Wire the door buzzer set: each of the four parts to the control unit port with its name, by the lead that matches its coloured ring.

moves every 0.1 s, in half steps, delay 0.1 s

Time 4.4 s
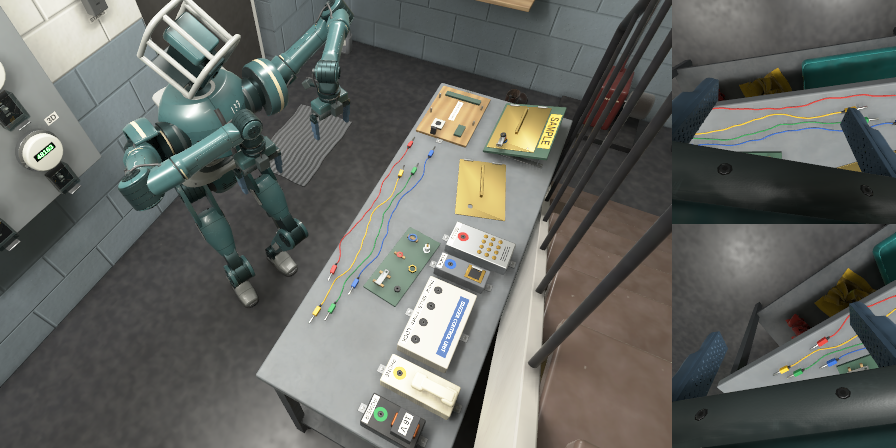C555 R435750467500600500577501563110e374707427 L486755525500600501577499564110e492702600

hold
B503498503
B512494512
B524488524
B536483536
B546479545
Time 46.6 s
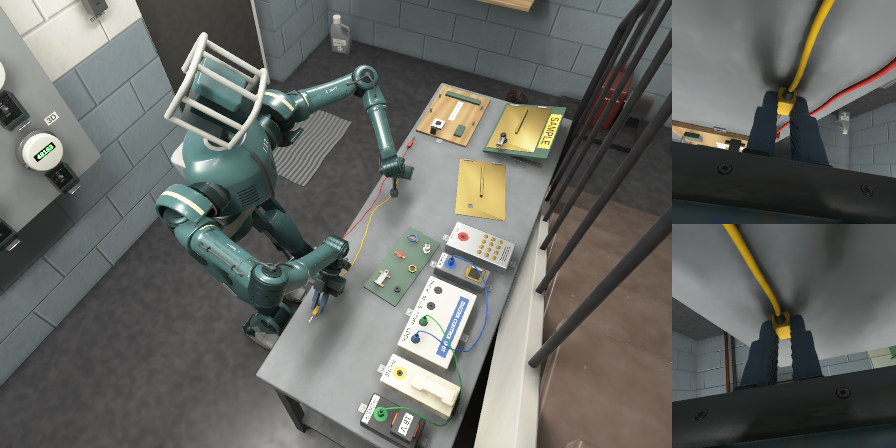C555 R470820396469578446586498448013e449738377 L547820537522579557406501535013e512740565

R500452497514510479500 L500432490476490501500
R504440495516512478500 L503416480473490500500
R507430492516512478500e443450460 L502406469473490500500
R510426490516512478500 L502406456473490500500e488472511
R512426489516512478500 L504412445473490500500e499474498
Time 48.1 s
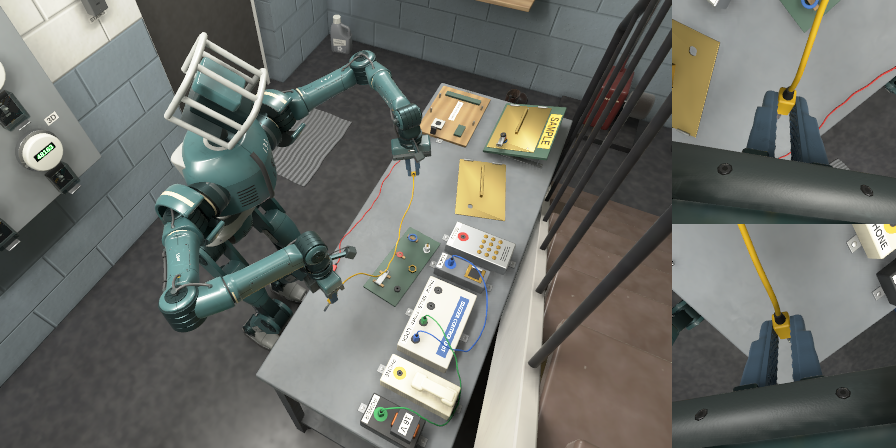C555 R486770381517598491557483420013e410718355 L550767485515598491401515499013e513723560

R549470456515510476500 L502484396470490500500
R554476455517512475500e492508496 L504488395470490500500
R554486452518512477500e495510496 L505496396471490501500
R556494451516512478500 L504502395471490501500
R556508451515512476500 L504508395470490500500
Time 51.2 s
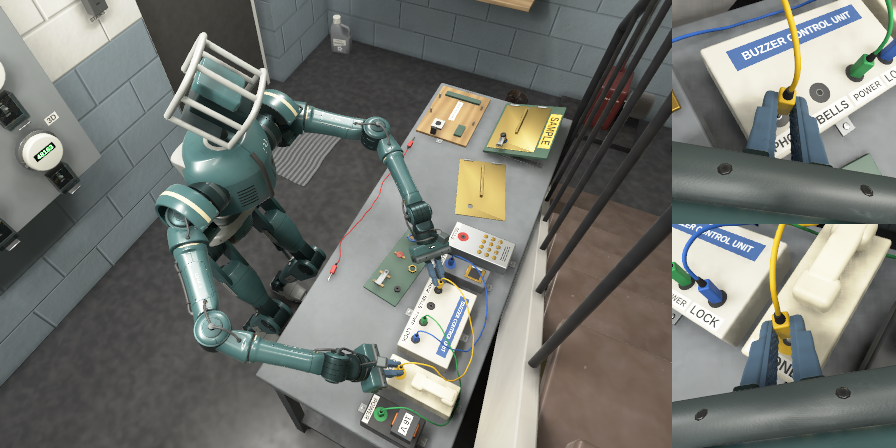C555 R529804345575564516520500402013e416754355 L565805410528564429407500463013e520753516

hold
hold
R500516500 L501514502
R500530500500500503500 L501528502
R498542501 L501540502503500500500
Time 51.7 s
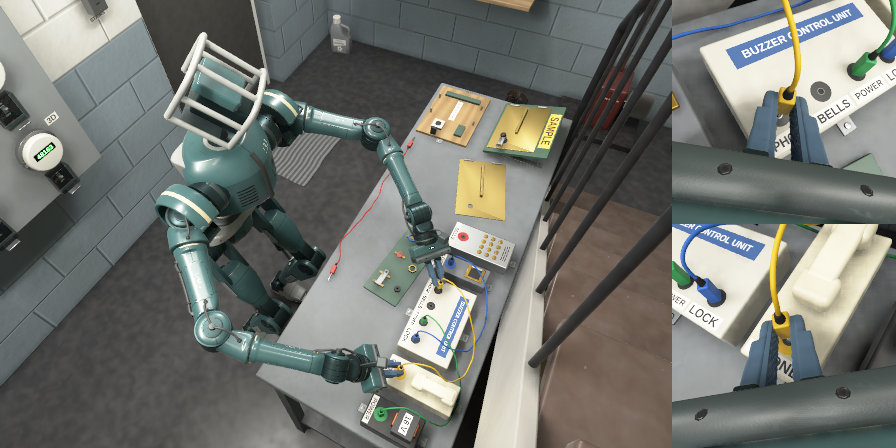C555 R529805345576564516520500402013e417755355 L565805410528564428407500463013e520754516

R498544501501500504500 L502544503506500501500
R498554501500500507500 L502550503507498502500
R498552501 L502552503
R497544500 L501540504
L501540504508500504500
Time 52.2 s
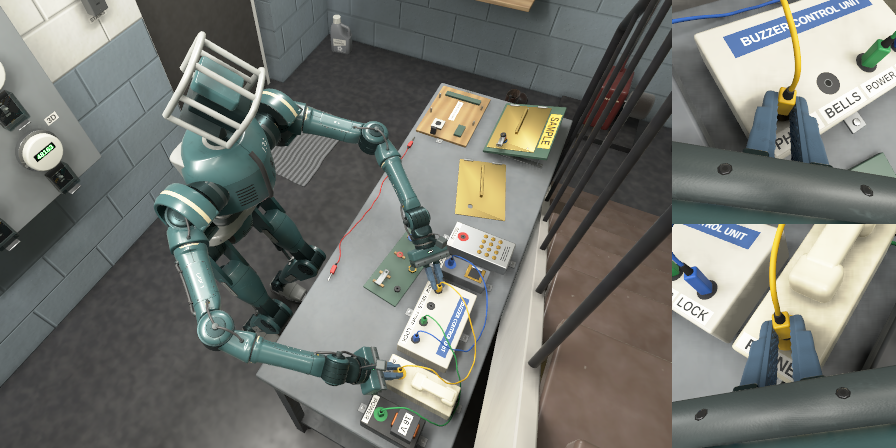C555 R529809345576563515520499402013e418758356 L565810410529563428407501463013e519757515

hold
hold
R498534501 L502528503e501494494
R498520501500498507500 L502518503507500502500
R500508500501498504500 L501506502504500502500
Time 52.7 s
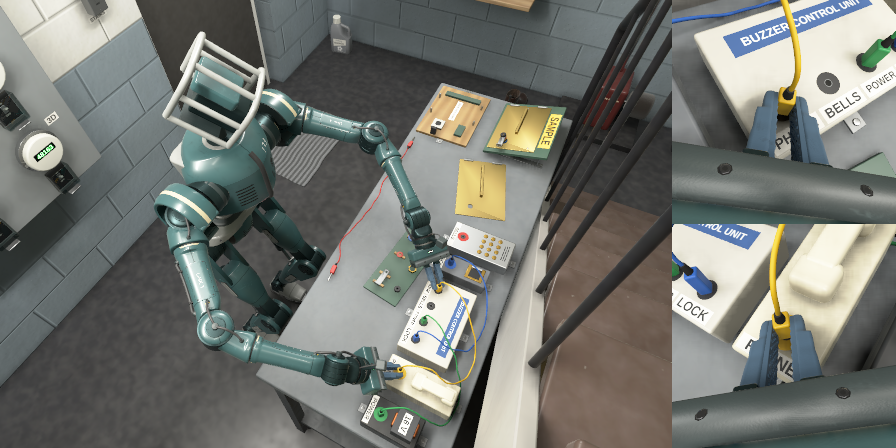C555 R529809345576563515520499402013e418758356 L565810410529564428407500463013e519756514

R500498500 L501496502503500500500
R500496500 L501494502
hold
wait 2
R498496501 L498498501
hold
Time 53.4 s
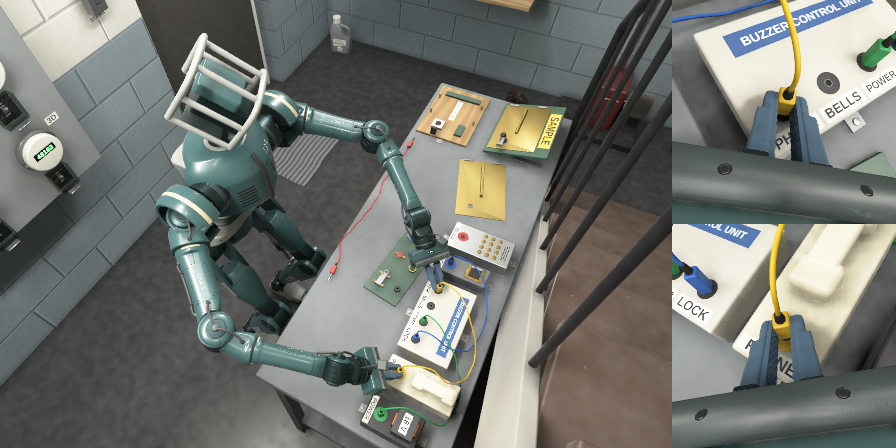C555 R529809345575564516521500402013e417757356 L565810410528564429407500463013e520755515

hold
hold
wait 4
R498496501502500499511 L498498501500500500511
hold
hold
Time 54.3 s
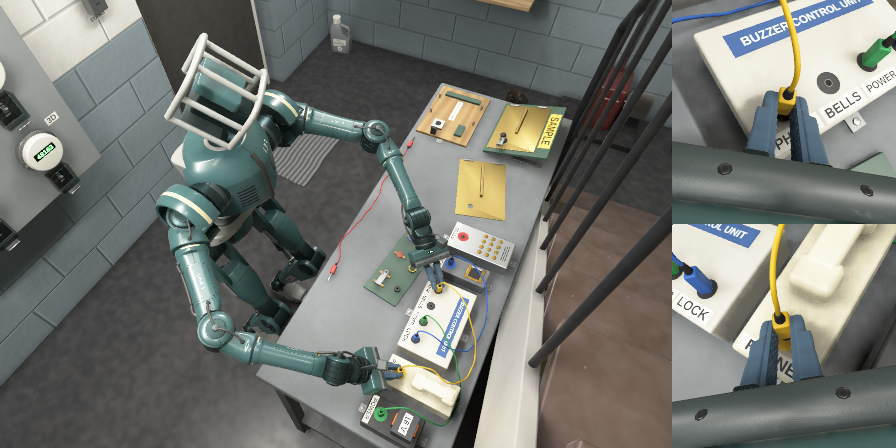C555 R529809345575564516521500402013e417757356 L565810410529564429407501463016e520755515

L500502500
R497502500498500501500 L500500503
R490494500 L496490515
R481484502497498502500 L493478535504502499500
R469476508493494508500 L491472554510504500500
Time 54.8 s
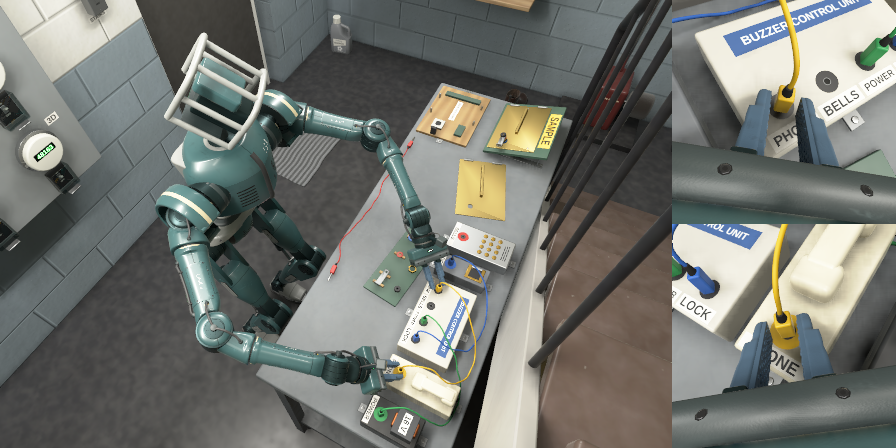C555 R528808345575564516520500402024e416756355 L565809412529564429407501463024e520754517

R459472518490492513500 L488472571517506500500
R453470535484488519500 L486474592524510499500
R451474549481486524500 L487476607530512497500
R454478559479484526500 L490480614533514498500
R456482565479484526500 L489484616534514499500
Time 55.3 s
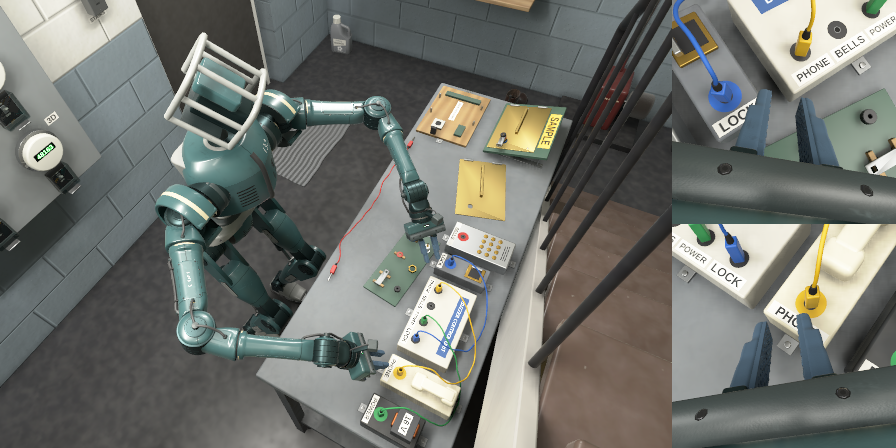C555 R517801352564576513529492405024e409746351 L562802433525576440405508470024e521744534

R459486565479484526500 L490488614534514499500
R461490569479484526500 L493490615533514498500e484470562
R464494572479484526500 L494492616533514498500e481472562
R466494572479484526500 L495496618534514499500e481478554
R469496573479484526500 L494498616534514499500e478482554
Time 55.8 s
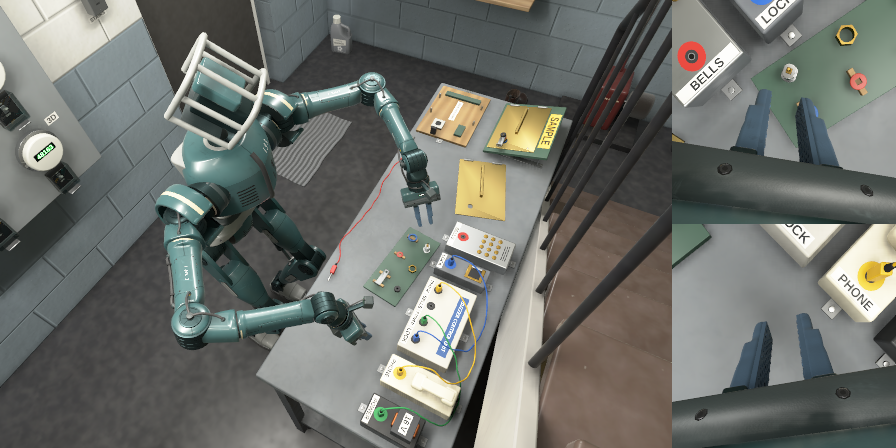C555 R506797371543590505546482413024e410736352 L559798464520590462402516486024e518736552

R469498573479484526500 L496498615533512498500
R470500574479484526500 L497498617533512498500
R470502574479484526500e560472530 L497500617534514499500
R472504573479486526500e565472537 L497502617534514499500
R473504575481486524500e567476543 L497504617533512498500
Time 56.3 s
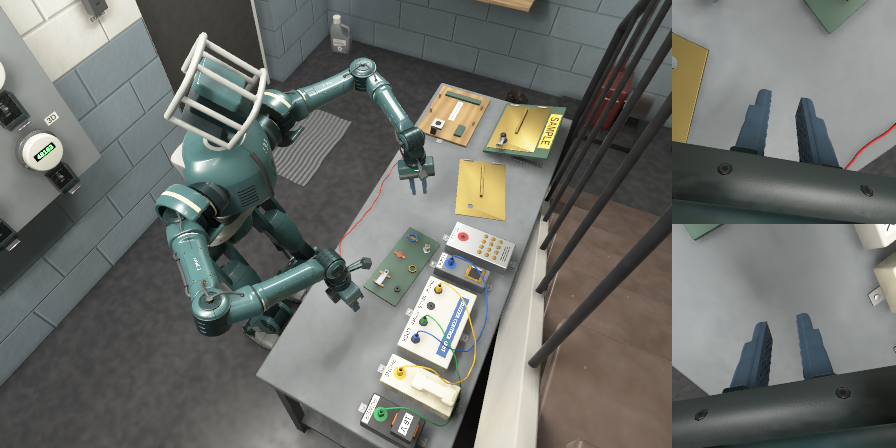C555 R498797390521597490563479425024e424729357 L557797495518598489402518503024e511733566

R473506577481484524500 L499504616533512498500
R474508576479484526500 L497506614533514498500
R474510576479484526500 L499508616533514498500
R476512575479486526500 L499510616533512498500
R476516575479486526500 L497512614533512498500
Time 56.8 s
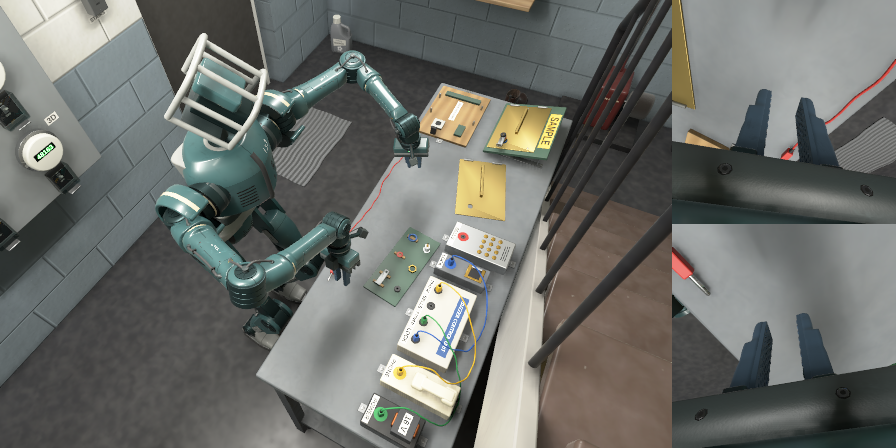C555 R491798410501596473577482439024e443725372 L556798527520597516404516521024e502735578

R476520575479484526500 L499516613533512498500
R478522574481484524500 L499522613533512498500
R480526570481484524500 L498524608533514498500
R483532560479484526500 L497528597532514499500
R486534548481486524500 L500534580532512499500
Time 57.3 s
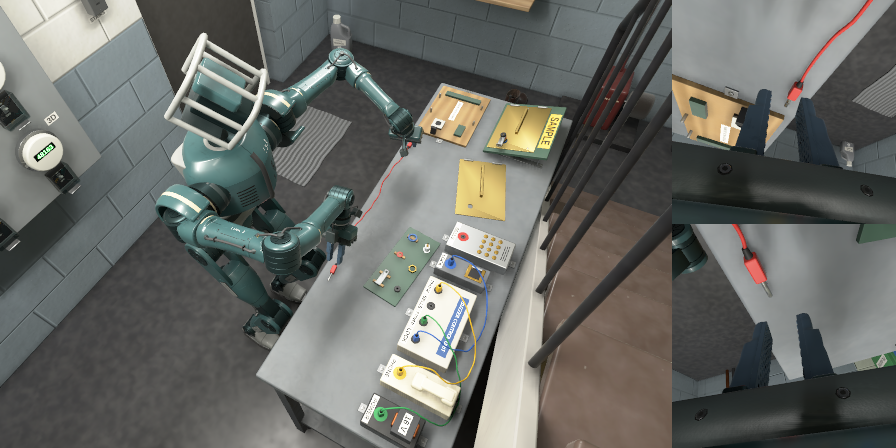C555 R485804430485587453588490453024e460728395 L555803557525587542407509537024e492739588

R493532530486488521500 L501536552526510498500
R496528515489490516500 L500532530520508497500
R499516506493494508500 L500518513512504499500
L500506503
hold
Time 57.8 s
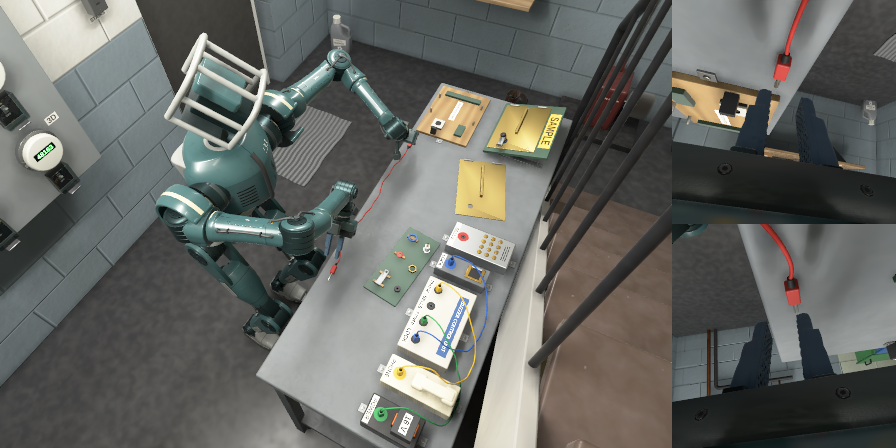C555 R483811438476577440593500463024e466736411 L555811571530576557411500545024e490741590

R499500498
hold
R500502497 L501502502
R503506488500502500500 L509506508
R503514478 L516516515
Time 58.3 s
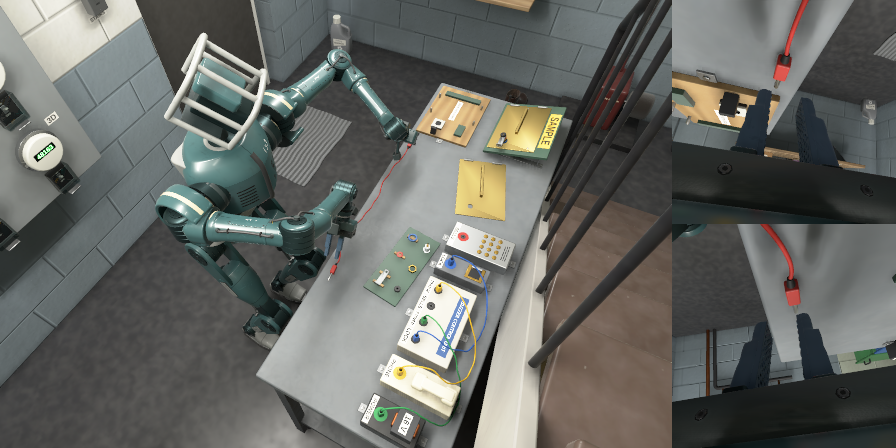C555 R483811437477577440593500463024e465736411 L555811571529576557411500545024e490741589

R504530472500504500500 L518534517
R504544475500504500500 L514546515498502501500
R501544484500504500500 L509544508
R501534494500504500500 L502536503
R500518500 L500520500
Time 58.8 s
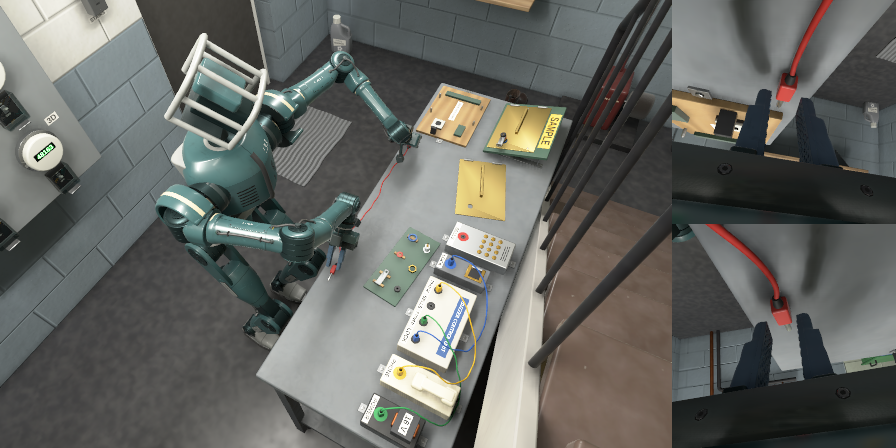C555 R484819431474577441592500460024e465741408 L558820575529577557411500546024e493742587

hold
hold
R500500500500500500476 L500500500500500500476
hold
hold
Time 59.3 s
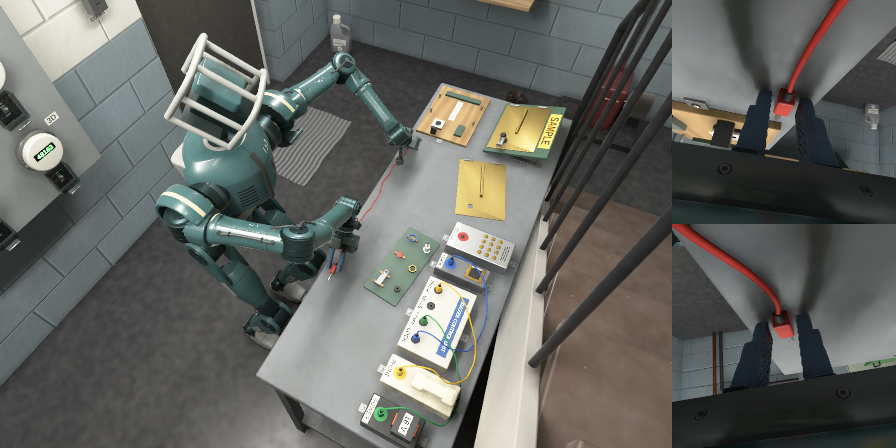C555 R484822431474577441591500459019e465742408 L558822575529577557411500546019e494743587

hold
hold
hold
R500488500504502495500 L500482500493498500500
R500474500509506488500 L502464499486494501500
R502458499514510482500 L501444494478492501500
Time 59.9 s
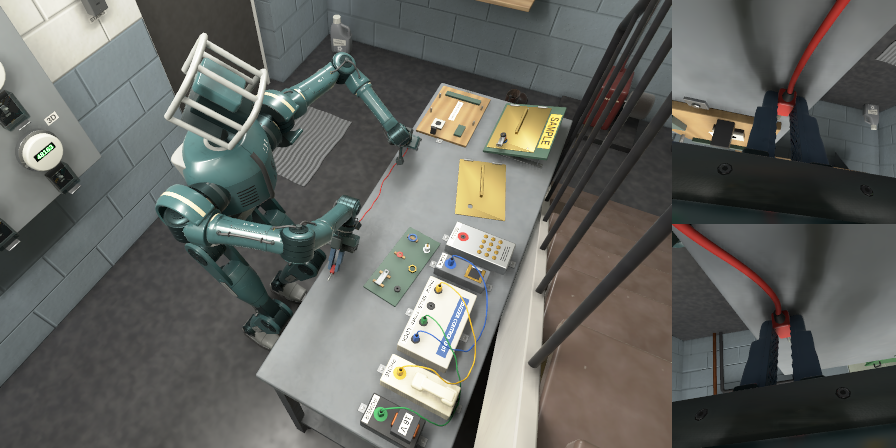C555 R484821431475577442591499459013e465741407 L558821575529578556411501545013e493742587

R503446498517514480500 L503428490474490502500
R506432495519514476500 L504412482471488501500
R510422493519514476500 L506404468470486503500
R516418491519514478500 L509402456470486503500
R520422490519514478500 L511408447471488501500
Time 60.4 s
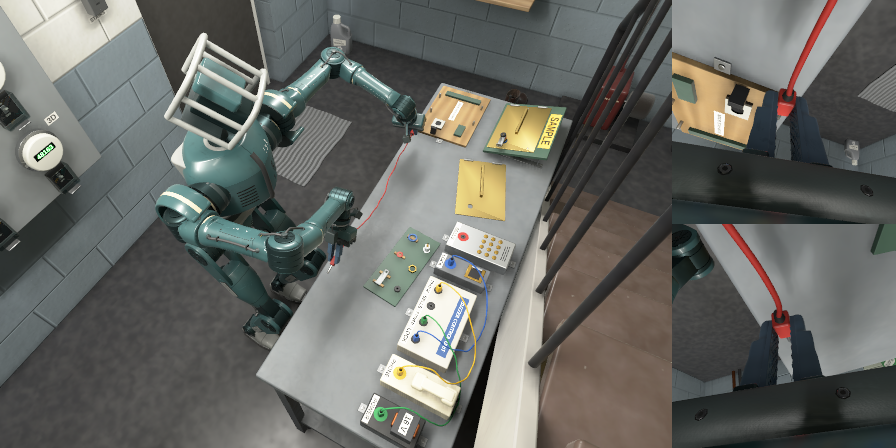C555 R485805431486590458585489448013e459729393 L559801570523590537407510535013e486741592

R525424487518514477500 L512416436471488501500
R529424486518514477500 L512424426471488504500
R537428483521514477500 L514432418471488504500e533474471
R542432479521514477500 L516440414471486501500e535468469
R545436477518514477500 L516448408470486500500e535476469
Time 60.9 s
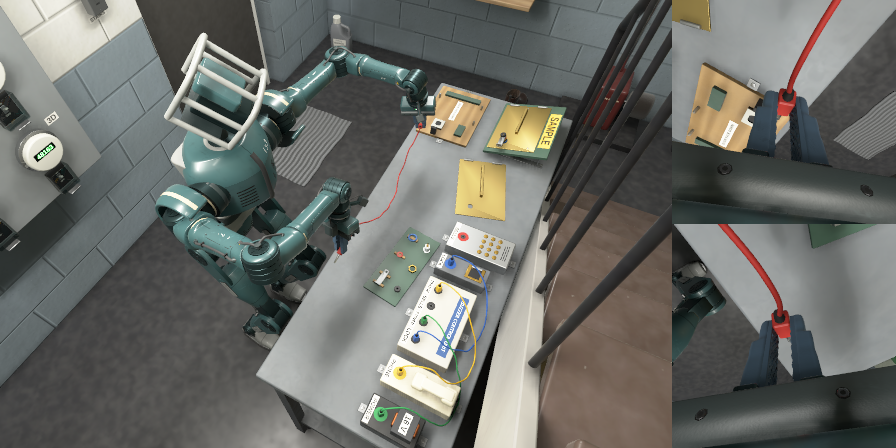C555 R492784427502597476574482435013e449719381 L563779552518598513403515520013e492736588

R549440476518514477500 L516456404470488503500e534478465
R558448474519514476500e473490477 L518464400470488503500
R562454469519514476500 L519468398468488501500
R566460468518514477500 L518476397468488501500
R567472470518514477500 L518484397470488503500
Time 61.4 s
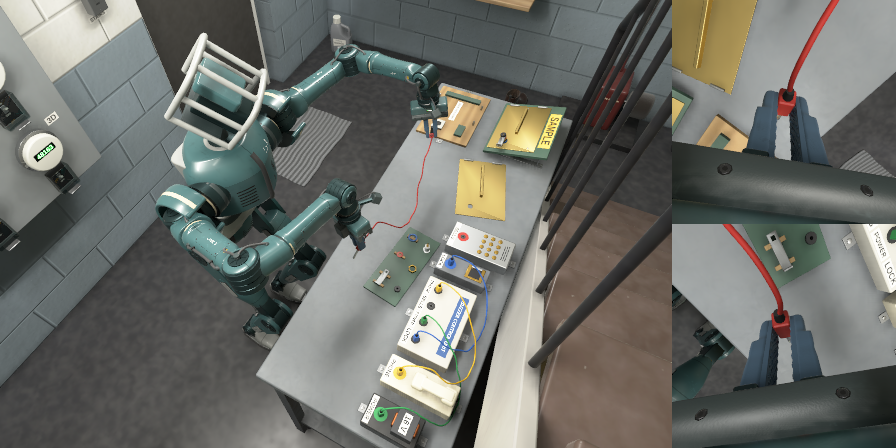C555 R506769420522597492560480422013e441715373 L568767525517598487402518503013e502729578

R572478466519514476500 L518490394470488503500
R574488465519514476500 L518496394468488501500
R574500465519514476500 L518502394468488501500
R572510466519514476500 L518510394470488503500
R571526468519514476500 L518520394470488503500
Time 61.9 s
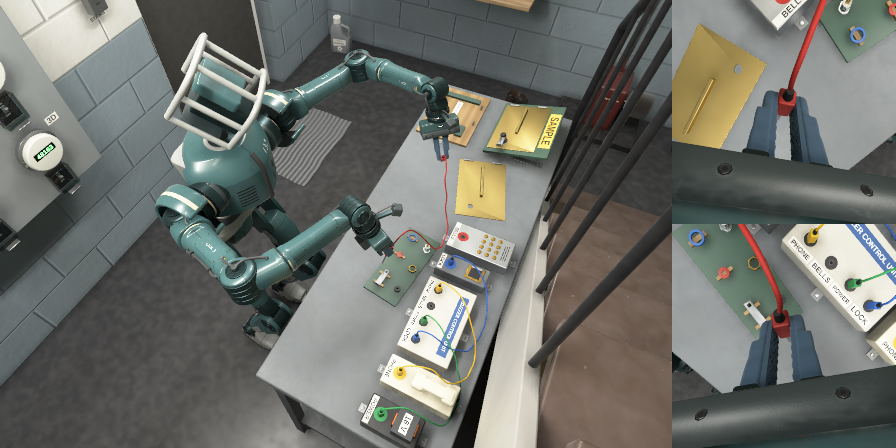C555 R526764411542591504545483412013e440721370 L573765497518591462402514487013e509728568

R565538469519514476500 L518530397468488501500
R555552474519514476500 L517544405468486501500
R546560481519514476500 L514554412468486501500
R532564486519516476500 L512564432468488501500
R518560491519514476500e482546483 L507568452471488501500
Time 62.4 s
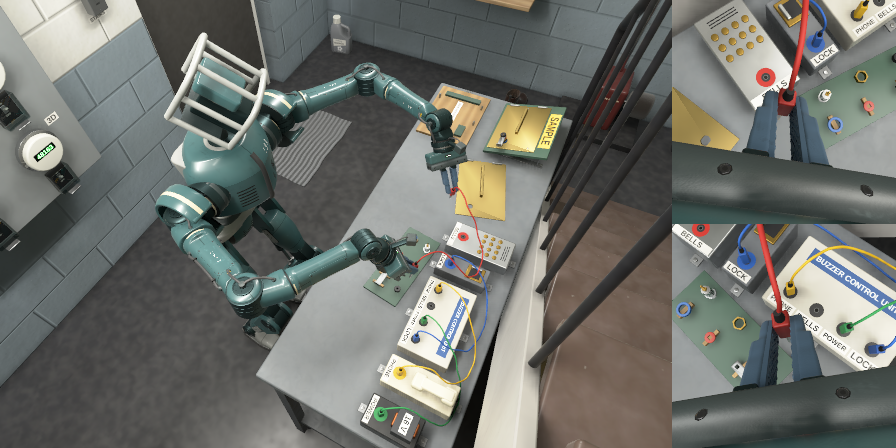C555 R542775404562577513530492405013e440734367 L578774470523577441404507472013e515735558

R508548497516512478500 L502560476476490501500e498536504
R504536499512510483500 L500546490480492500500
R501518502 L502524499487494500500
R498508501
hold
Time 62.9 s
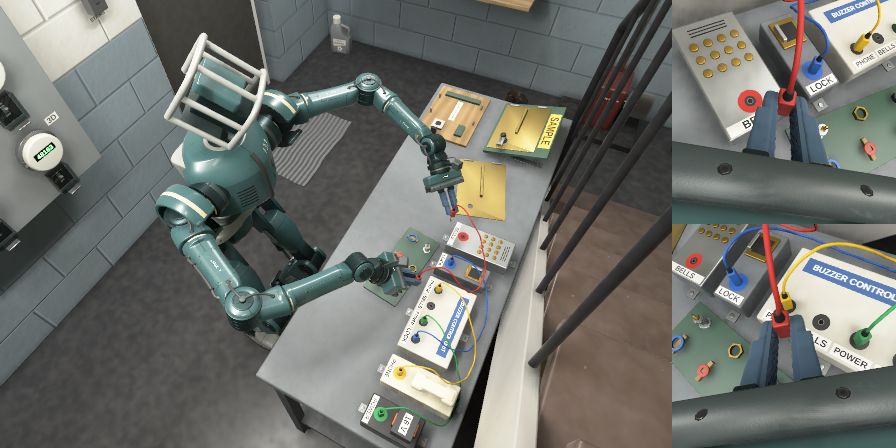C555 R545787402575564515520500402013e436743364 L579788463528564429407500463013e515743558

hold
hold
hold
hold
R521508484502500499500 L520510493
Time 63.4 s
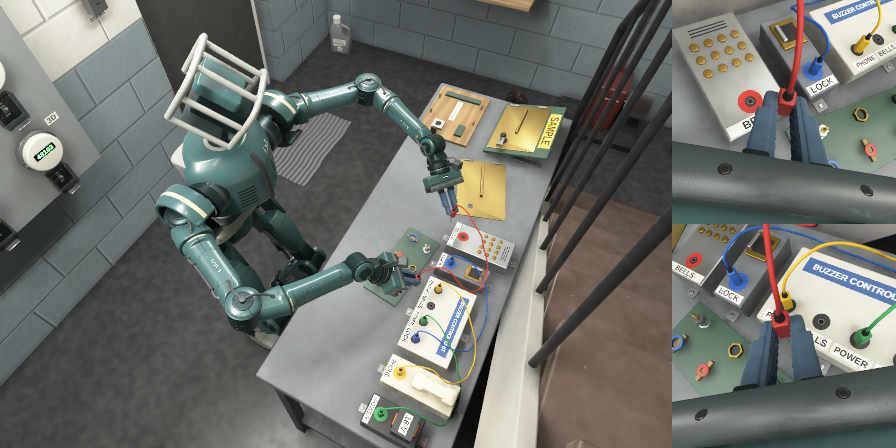C555 R545787402575565515520500402013e436743364 L579788463529564429407500463013e515743558

R539520469 L540520483502502499500
R549534461 L549534479
R544542465 L546542481
R531548475 L533546488
R516552485 L520548493
